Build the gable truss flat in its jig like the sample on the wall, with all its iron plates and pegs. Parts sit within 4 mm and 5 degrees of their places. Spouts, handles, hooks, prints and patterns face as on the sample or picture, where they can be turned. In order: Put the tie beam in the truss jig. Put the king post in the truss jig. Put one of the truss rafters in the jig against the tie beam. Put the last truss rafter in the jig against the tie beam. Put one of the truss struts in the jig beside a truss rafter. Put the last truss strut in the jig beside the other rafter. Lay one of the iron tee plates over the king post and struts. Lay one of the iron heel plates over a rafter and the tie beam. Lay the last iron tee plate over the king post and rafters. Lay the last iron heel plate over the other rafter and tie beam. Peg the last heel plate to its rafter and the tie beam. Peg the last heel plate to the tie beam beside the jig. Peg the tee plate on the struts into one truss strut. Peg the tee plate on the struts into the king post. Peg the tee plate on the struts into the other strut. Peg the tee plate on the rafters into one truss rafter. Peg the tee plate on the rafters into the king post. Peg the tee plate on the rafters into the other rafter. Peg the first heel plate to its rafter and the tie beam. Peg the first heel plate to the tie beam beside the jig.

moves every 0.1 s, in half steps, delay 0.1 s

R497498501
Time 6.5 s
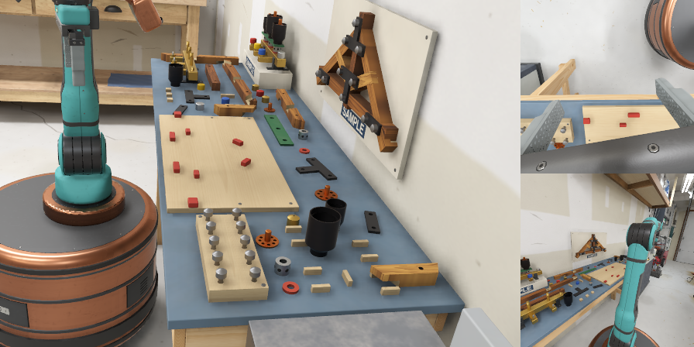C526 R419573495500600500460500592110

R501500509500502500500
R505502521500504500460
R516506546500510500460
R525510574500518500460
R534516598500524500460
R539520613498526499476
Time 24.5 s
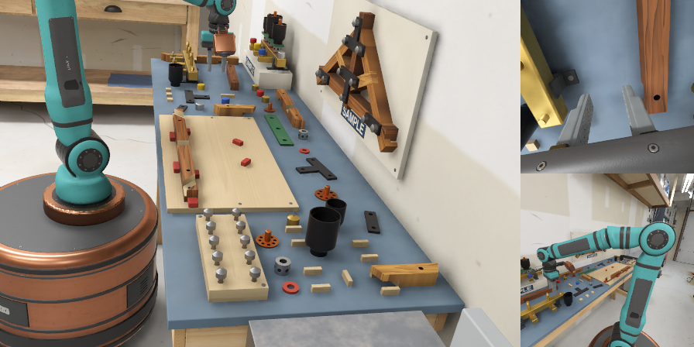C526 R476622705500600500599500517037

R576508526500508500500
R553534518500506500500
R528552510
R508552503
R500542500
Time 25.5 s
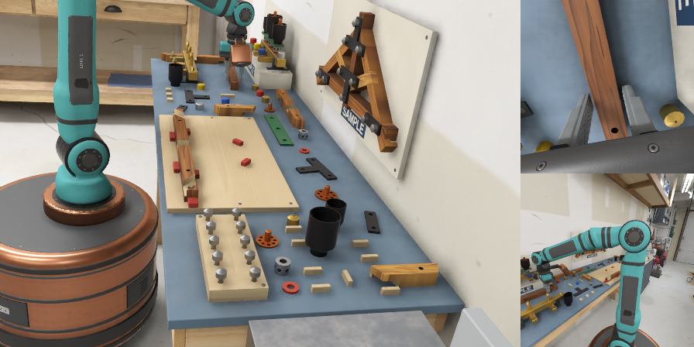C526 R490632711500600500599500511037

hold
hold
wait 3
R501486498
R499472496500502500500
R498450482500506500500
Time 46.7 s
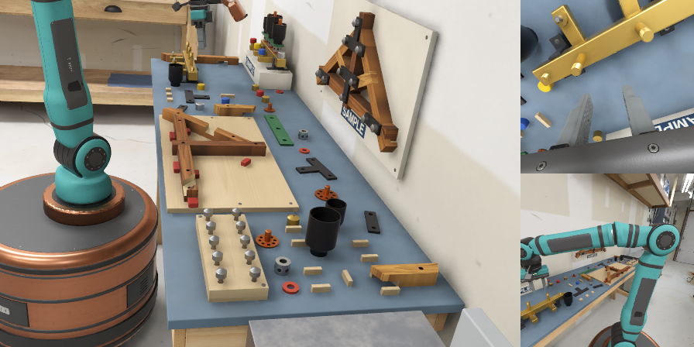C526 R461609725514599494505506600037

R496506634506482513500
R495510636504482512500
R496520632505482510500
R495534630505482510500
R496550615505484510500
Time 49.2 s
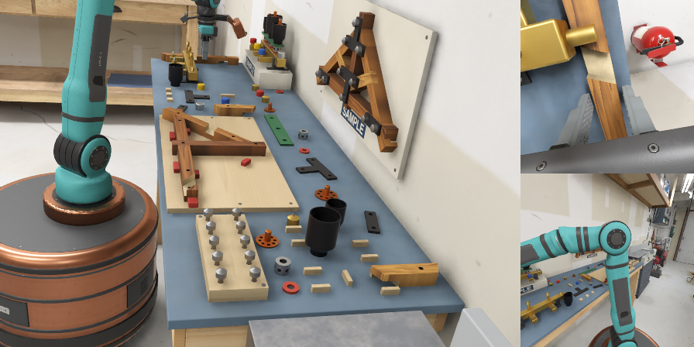C526 R459631775500600500481500598037

R499498497
hold
R498496499500500500464
hold
hold
hold
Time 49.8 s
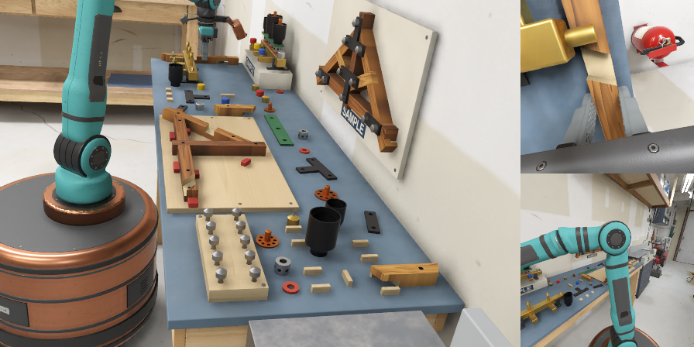C526 R459632775500600500481500598028

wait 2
R498496506
R496496518
R493496533
R490496547
R489496545
R490494535
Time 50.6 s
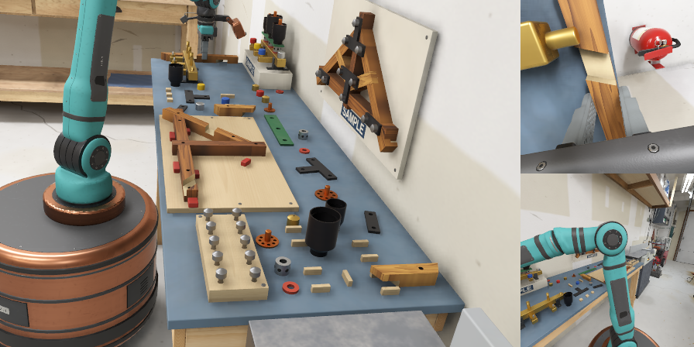C526 R458632781500600499478501598028

R495482520
R498466506
R499436497
R499410496
R499392491500502500500
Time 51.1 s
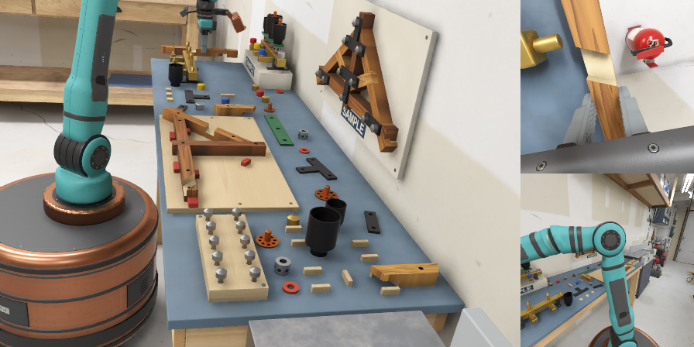C526 R457623784500600500481500598028

R500386481500504500500
R504398453500512500500
R507416420500520500500
R510438391500526500500
R511458377500528500500
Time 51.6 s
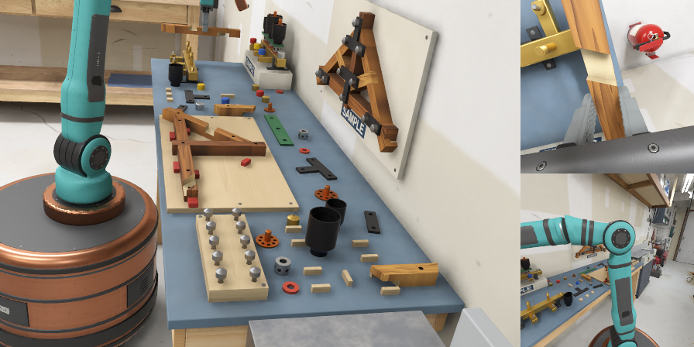C526 R458602772500600500491500600028

R511476370500530500500
R512488369498530499500
R512494367498532499500
R512498367498532499500
R511502366500532500500
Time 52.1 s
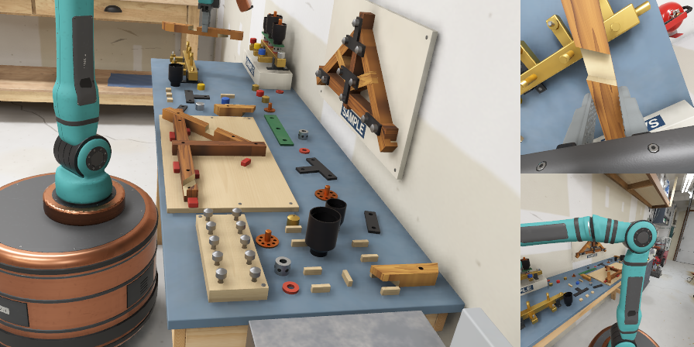C526 R461599746500600500513500599028

R511504366498532499500
R512504367498532499500
R512502367498532499500
R512504367498532499500
R512504367498532499500
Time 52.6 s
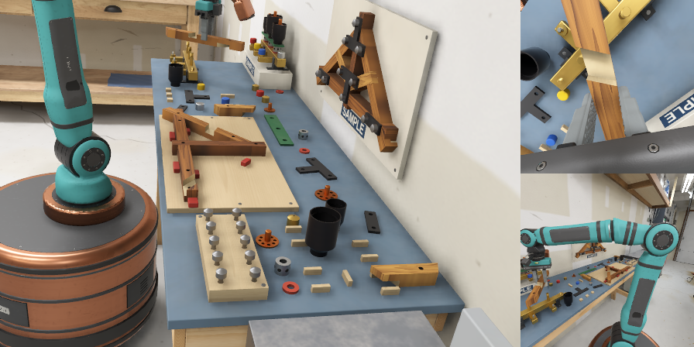C526 R464600716500600501538500593028

R512504367498532499500
R512504367498530499500
R512502367498530499500
R512504367498532499500
R512504367498532499500
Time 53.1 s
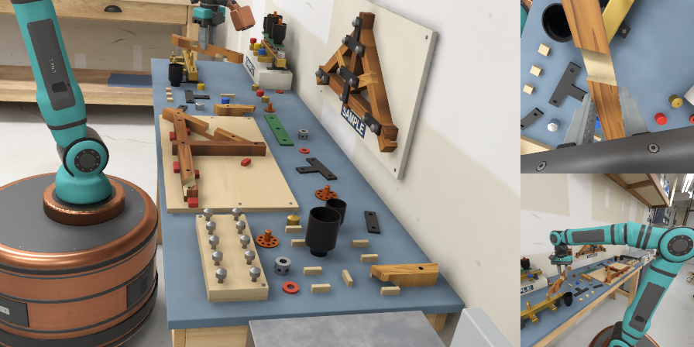C526 R468601683499600501561499579028

R513504365498532499500
R513502365498532499500
R512504367496532499500
R511504366496532499500
R512504367496532501500
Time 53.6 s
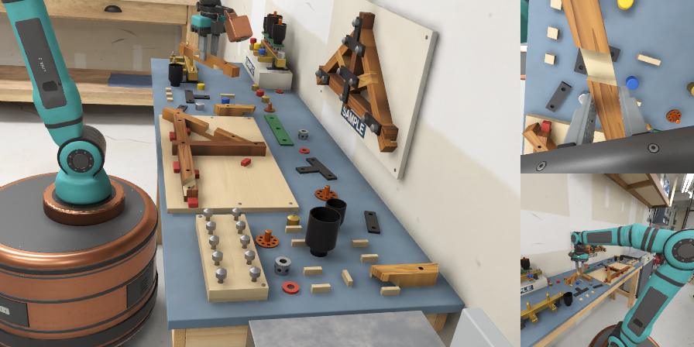C526 R470602657500600501578499563028

R513504365497532501500
R513504365497532501500
R512504367498532499500
R512502367498532499500
R512504367498530499500
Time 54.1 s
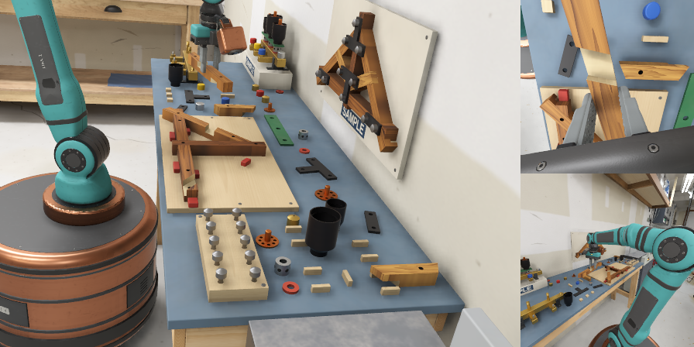C526 R474603624500600501592500539028

R511504364497532501500
R511504364497532501500
R513504365497532501500
R513504365498530499500
R513504365498532499500
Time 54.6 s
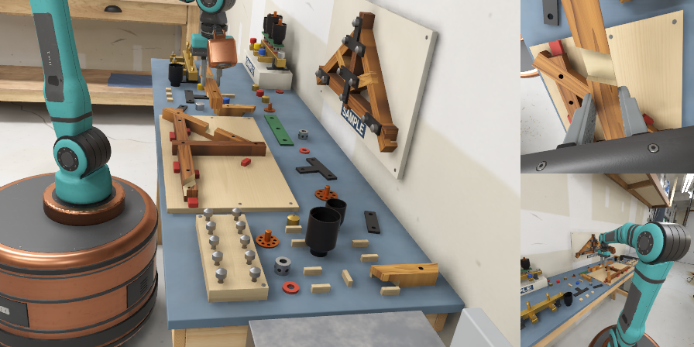C526 R477604594500600501599500515028

R511504364498532499500
R512504367497532501500
R512504367497532501500
R512504367497532501500
R511504366498532499500
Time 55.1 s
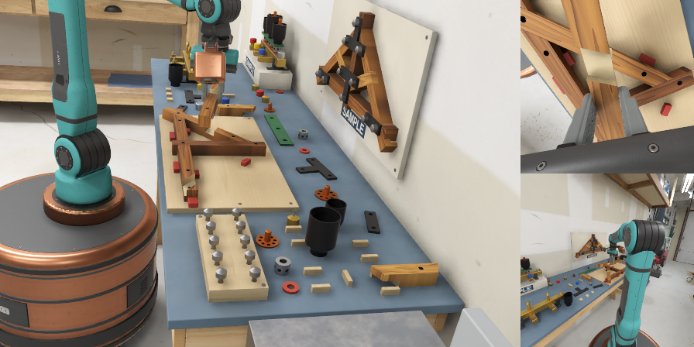C526 R480605567500600501600500492028

R512504367498532499500
R512506367498532499500
R512512367499530502500
R512520369499530502500
R512532375499530502500
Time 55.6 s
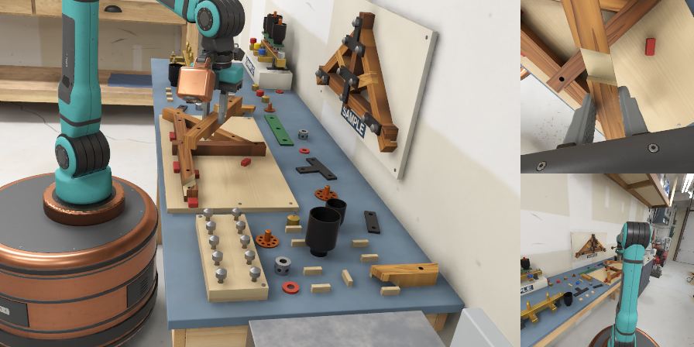C526 R483608535500600501594501466028

R510548393498526499500
R507560418498520499500
R504558451498512499500
R502546477
R498524493
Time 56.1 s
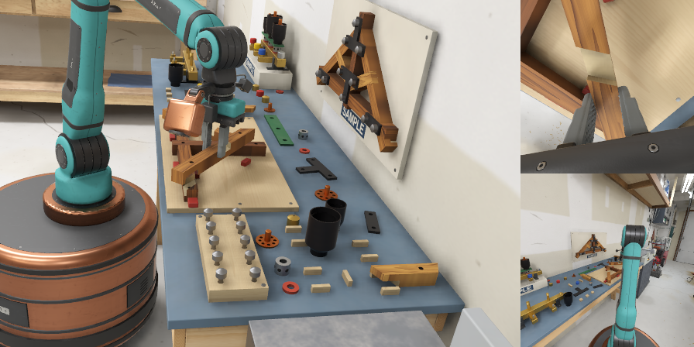C526 R485620518500600501588501453028

R498510499
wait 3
R497496501
hold
R497496503
hold
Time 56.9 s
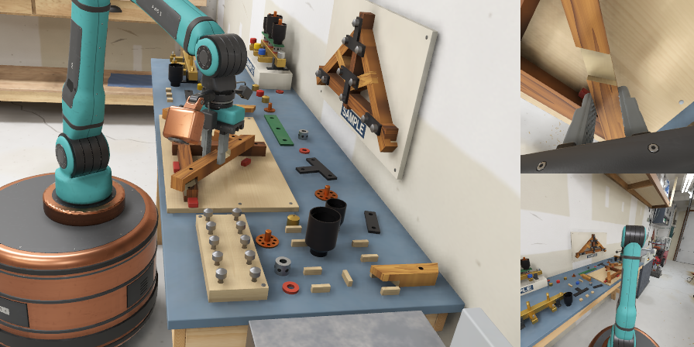C526 R485621518500600500588500453028

R497496503
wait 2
R497500501
R497502501
R497506501
R497508501
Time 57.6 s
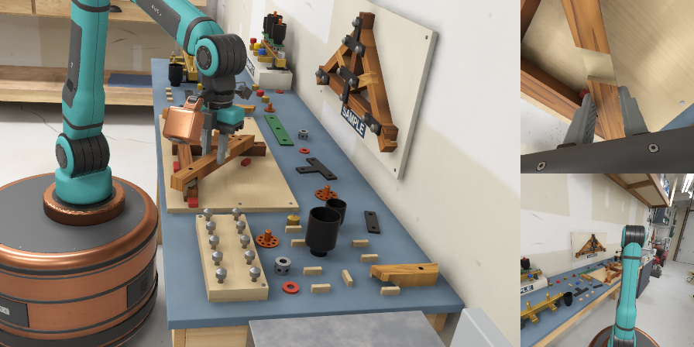C526 R485622518500600500588500453028

R497512501
R497514501
R497516501
R497514501
R497508501
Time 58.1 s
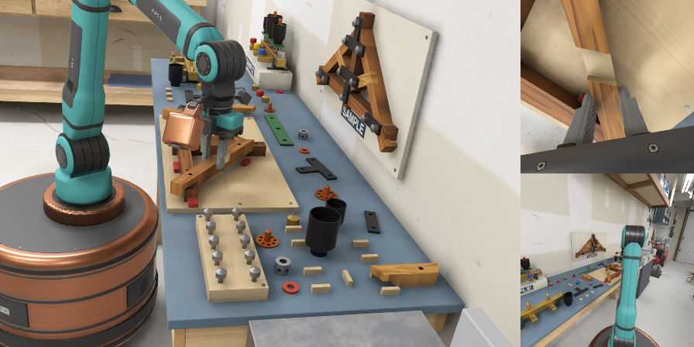C526 R485625518500600500588501453028

hold
hold
hold
R497504501
R497510501
R497512501
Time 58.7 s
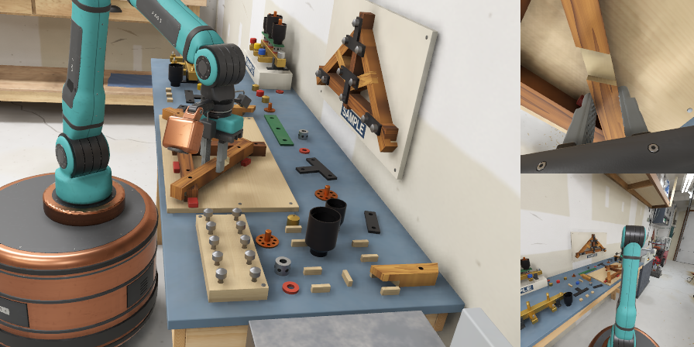C526 R485627518500600500588500453028

R498510499
hold
R497500501500500500510
R497500501500500500509
hold
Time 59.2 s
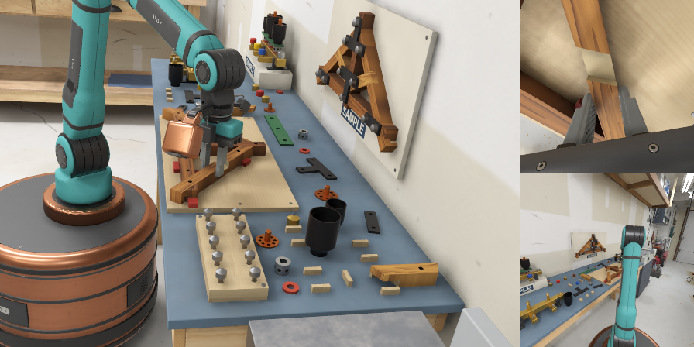C526 R485629518499600500588501453037

hold
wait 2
R497484501
R497468501
R502440501500504500500
R508416503500508500500
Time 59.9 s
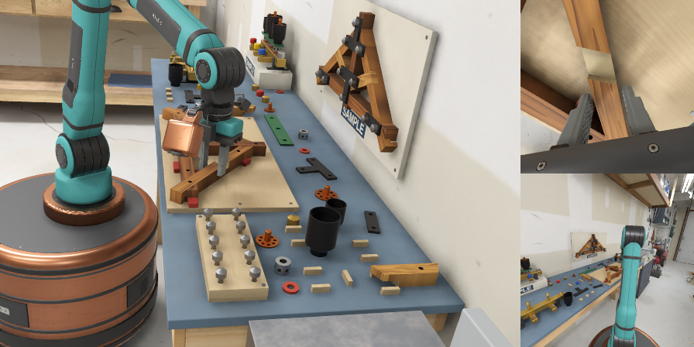C526 R485626518499600500588501453037

R521400505500520500500
R532396507500532500500
R540404507501538498500
R537418509501536498500
R529440508501528498500
